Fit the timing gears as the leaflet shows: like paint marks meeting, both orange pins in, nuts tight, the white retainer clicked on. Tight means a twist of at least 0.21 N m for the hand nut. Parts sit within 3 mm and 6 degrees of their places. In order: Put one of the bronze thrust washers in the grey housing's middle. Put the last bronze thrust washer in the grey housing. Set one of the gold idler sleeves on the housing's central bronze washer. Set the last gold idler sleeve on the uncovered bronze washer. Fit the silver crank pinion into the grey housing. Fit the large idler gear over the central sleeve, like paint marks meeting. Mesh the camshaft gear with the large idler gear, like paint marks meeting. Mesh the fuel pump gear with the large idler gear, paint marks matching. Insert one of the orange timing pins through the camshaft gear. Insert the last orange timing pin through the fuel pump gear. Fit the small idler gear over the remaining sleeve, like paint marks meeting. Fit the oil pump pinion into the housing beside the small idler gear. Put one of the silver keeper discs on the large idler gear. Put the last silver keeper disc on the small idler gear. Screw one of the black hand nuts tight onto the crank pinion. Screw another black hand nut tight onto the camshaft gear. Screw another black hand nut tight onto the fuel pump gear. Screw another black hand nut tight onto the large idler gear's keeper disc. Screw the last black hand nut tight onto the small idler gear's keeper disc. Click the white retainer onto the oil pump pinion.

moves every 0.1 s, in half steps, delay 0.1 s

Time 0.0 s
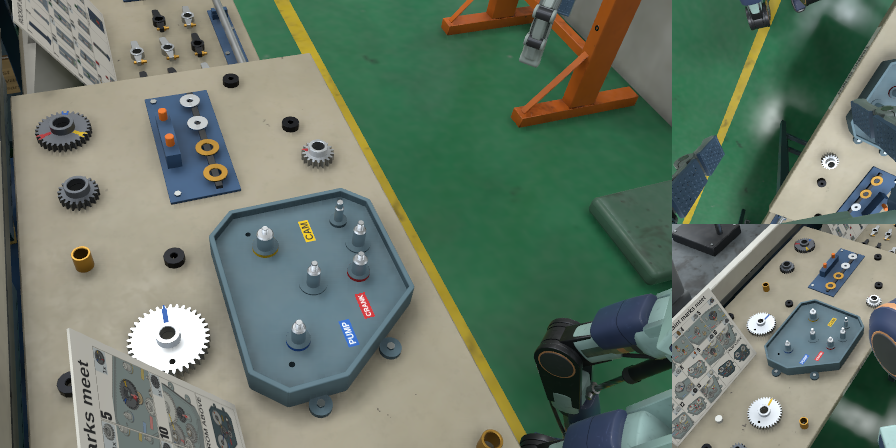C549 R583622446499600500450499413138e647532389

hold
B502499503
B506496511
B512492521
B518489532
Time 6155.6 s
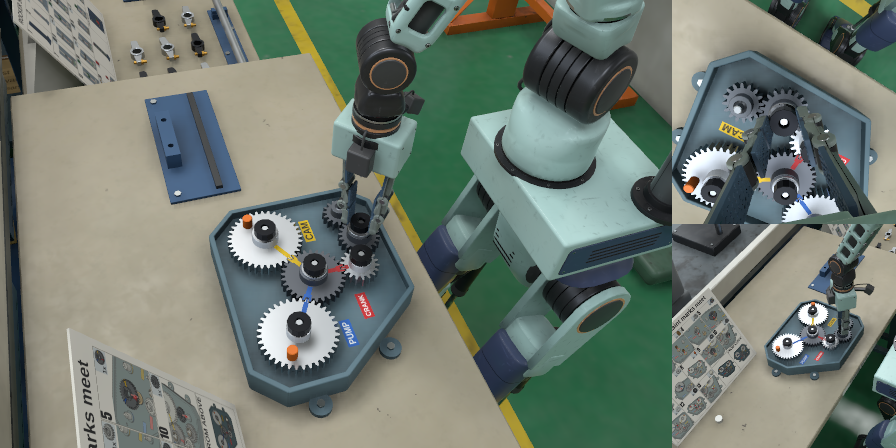C549 R524679410500600500584500446031e569535414

R499500498501608502500
R499500498500608500500
R500500500500608500500
R500500500500608500500
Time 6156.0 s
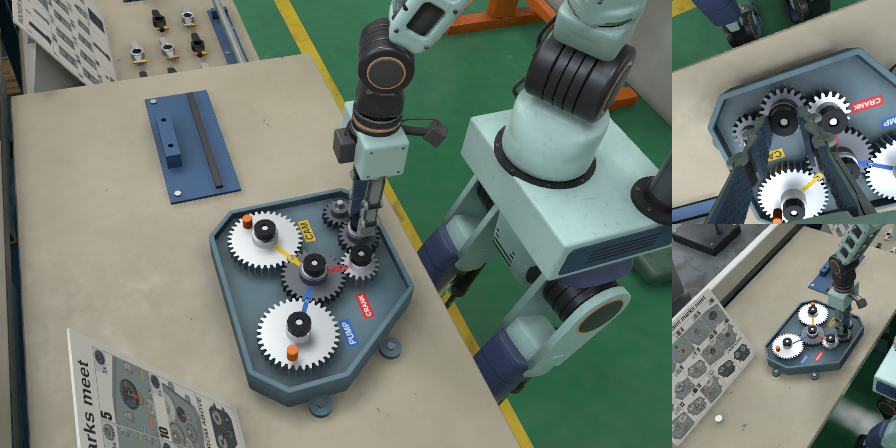C549 R524680410500600500517500401031e571535410

R500500500501610502500
R500500500501608502500
R498500501500608500500
R498500501500610500500e508508467
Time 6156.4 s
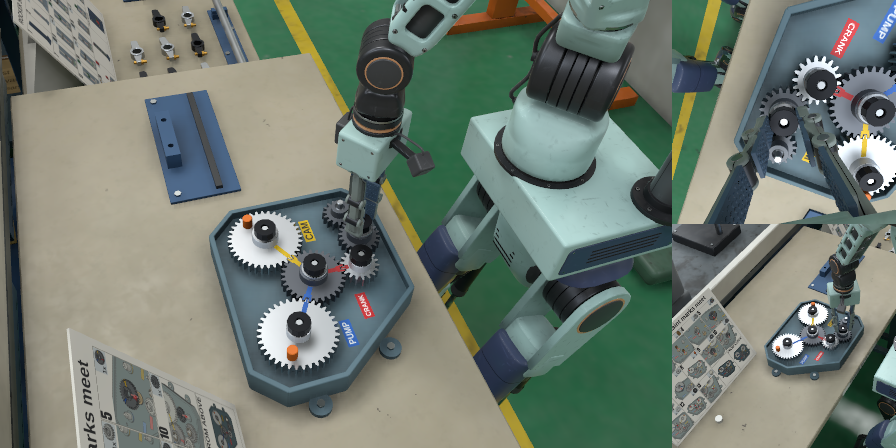C549 R524680410500600500439500421031e571536406

R498500501501608502500
R498500501501608502500
R498500501501610502500
R498500501501608502500
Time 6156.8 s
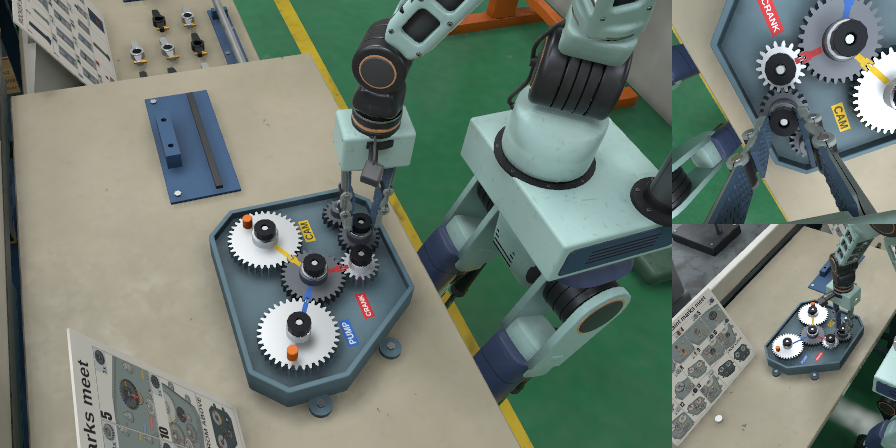C549 R524680410500600500400500491031e573538399

R498500501501608502500
R498500501501608502500e513524436
R498500501501608502500
R498500501501608502500
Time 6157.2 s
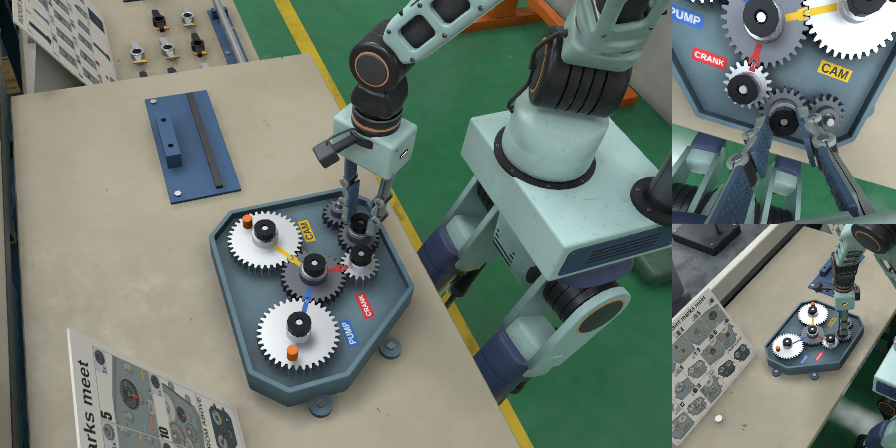C549 R524680410500600499426501568031e575542388

R498500501501602502500
R498498501503562500500
R498498501503520500515
R498498501501502502509
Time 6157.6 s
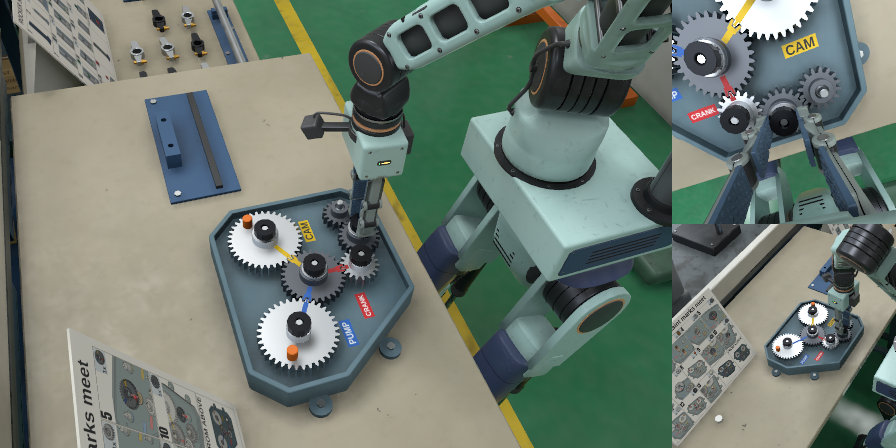C549 R524680410500600499476501597031e576548376

hold
hold
R502502499502492499500
R502502499502454499500
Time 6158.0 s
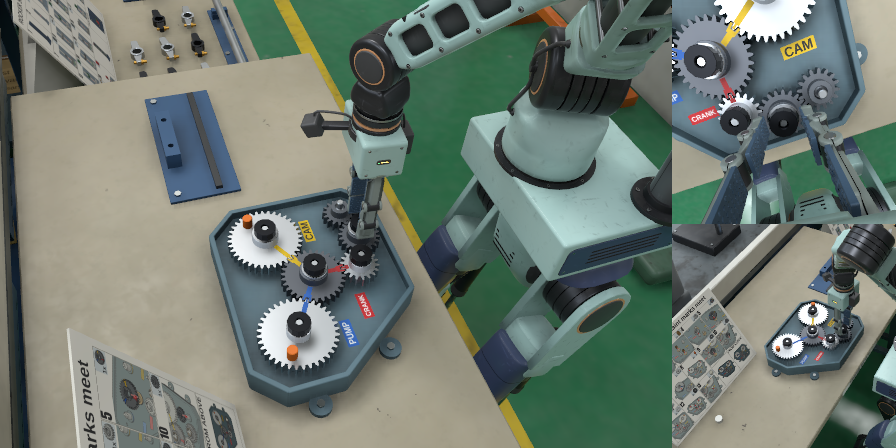C549 R523680410499600500476500597040e577548376

R500500500502414499500
R501500502500396500500
R500500500500392500500
R500500500500392500500
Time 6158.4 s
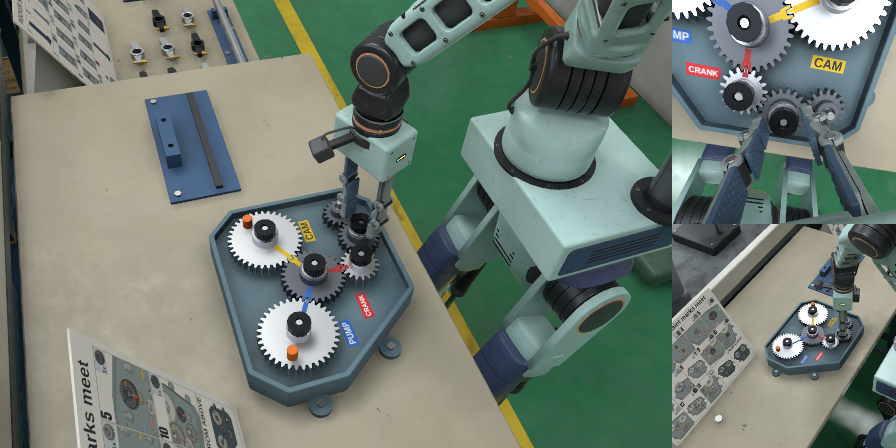C549 R524680410499600500423499564040e576543385

R500500500500392497500
R500500500500392497500
R500500500500392500500
R500500500500392500500
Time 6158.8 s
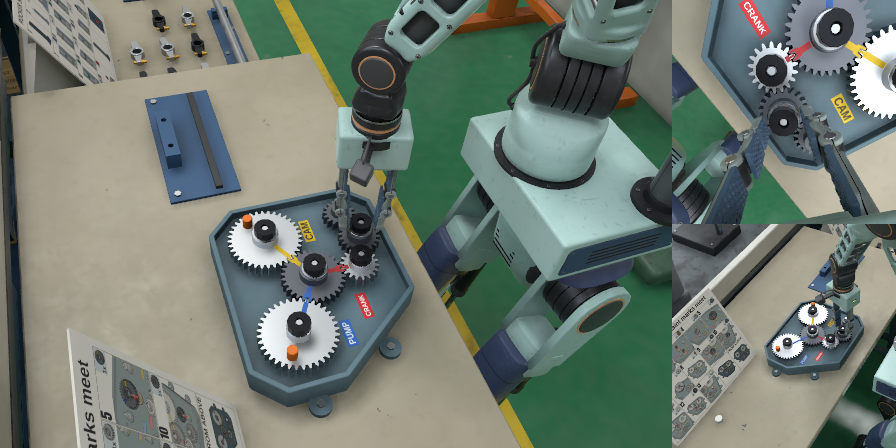C549 R524680410500600500401500486040e573538397

R500500500500394500500
R499500498500392500500
R500500500502392499500e494496519
R500500500502392499500
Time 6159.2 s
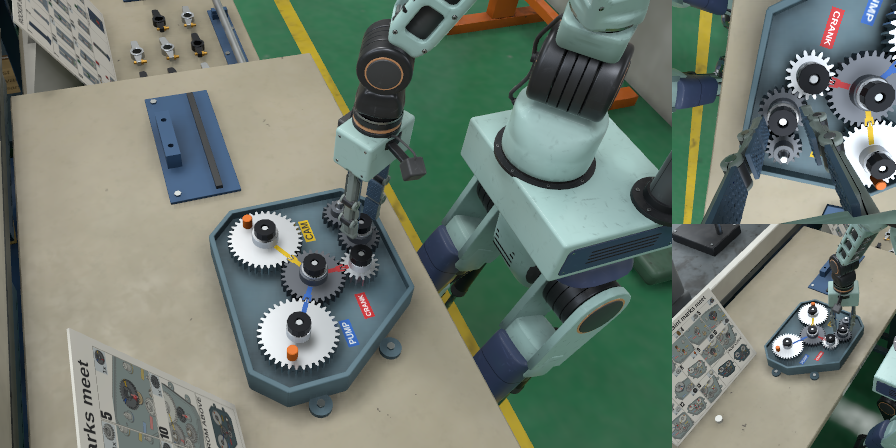C549 R523680410499600500443499418040e572536406

R502500499500392497500
R501500502499392498500
R500500500500392500500
R500500500500394500500
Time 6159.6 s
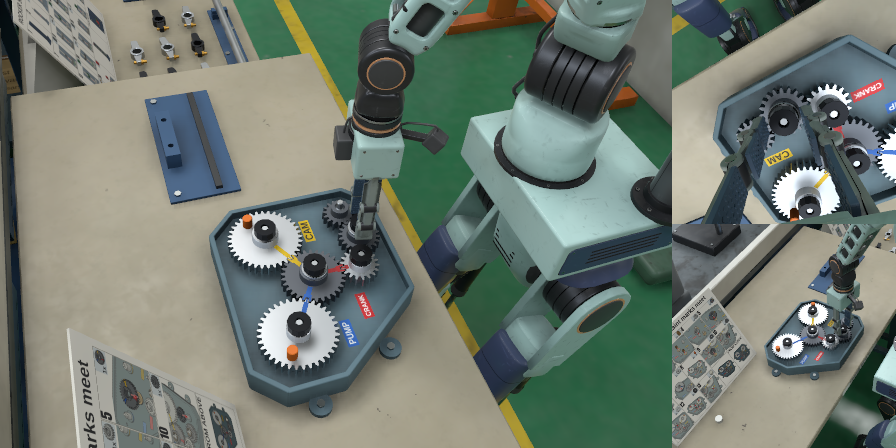C549 R524680410499600500521500402040e570535410

R500500500502392499500
R500500500502392499500
R499500498499394498500
R500500500499392498500
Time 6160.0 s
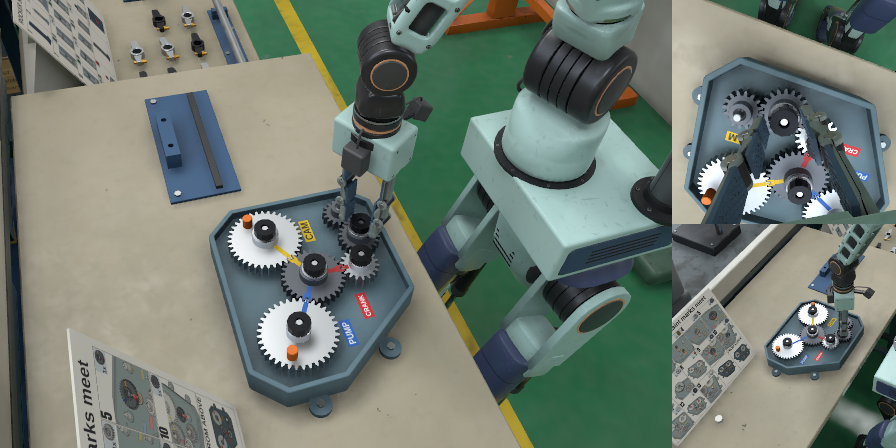C549 R524680410499600500586501449040e570535413

R500500500500392500500e501500504
R500500500500392500500
R502500499500390500500
R500500500500392500500
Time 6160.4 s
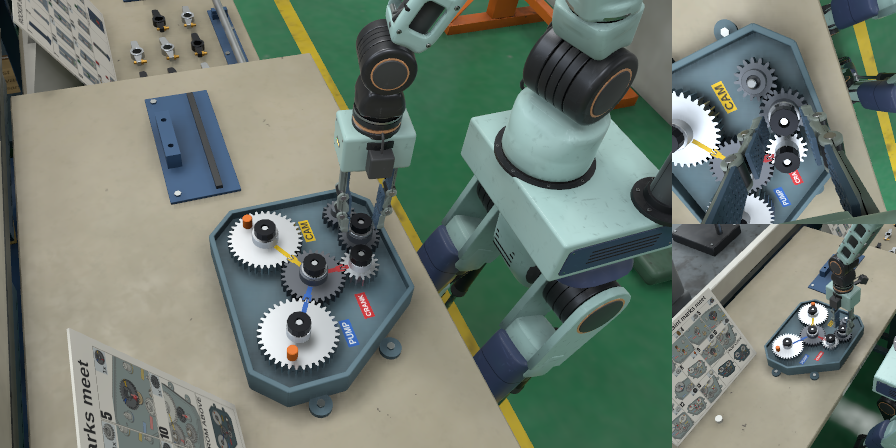C549 R524680410500600500596500528040e569535415

R500500500500392500500
R500500500500394500500
R500500500500400500500
R500500500500436500500
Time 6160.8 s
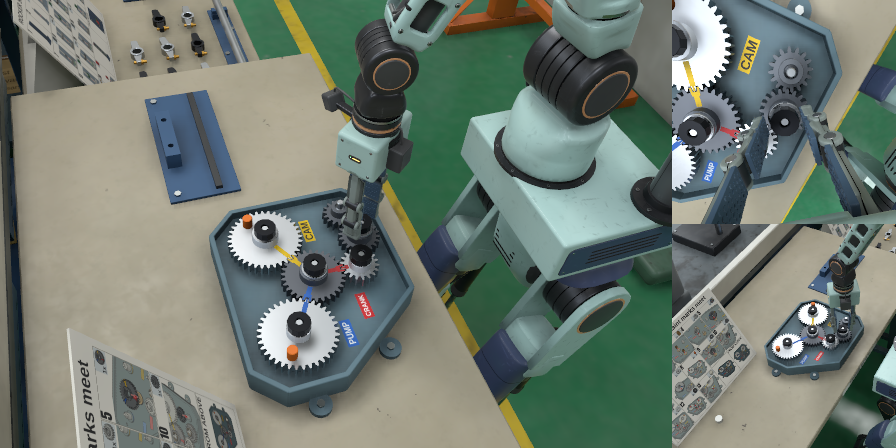C549 R524680410499600500545500589040e569535417

hold
R500500500500498500500
hold
R500500500500500500478
hold
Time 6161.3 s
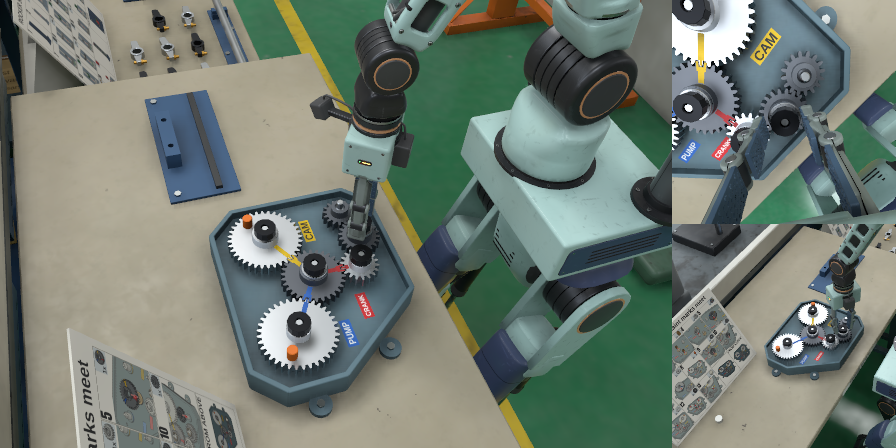C549 R524680410499600500528500596040e569535418

hold
hold
hold
hold
